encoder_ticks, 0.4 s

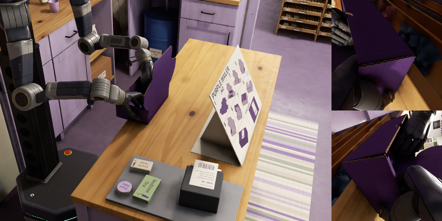R joints 44 24 -49 86 57 -69 -98, 536 -133 932, 55 5 -84, -1 100 5, 17, tips 16 33 122, 21 67 125, 3 63 125, -12 60 121, -27 62 110. L joints 21 11 -30 91 37 -58 -104, 541 83 921, 72 7 -69, -1 100 9, 4, tips 15 -38 124, 21 -58 123, 3 -57 126, -13 -56 122, -27 -57 109. Torso joints 686. Base. Camera 983 -1215 1810, -24 77 -59, 94 33 4
2545,2320,1489,3031,2697,1264,935,17,16,33,122,21,67,125,3,63,125,-12,60,121,-27,62,110,2284,2178,1705,3086,2466,1390,866,4,15,-38,124,21,-58,123,3,-57,126,-13,-56,122,-27,-57,109,686,0,0,2048

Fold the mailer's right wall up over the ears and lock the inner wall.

2550,2322,1499,3022,2729,1257,917,0,22,57,113,20,52,121,4,48,120,-12,57,120,-27,59,110,2290,2168,1708,3082,2482,1403,838,0,19,-65,111,20,-49,120,4,-47,121,-12,-51,119,-27,-57,109,686,0,0,2048
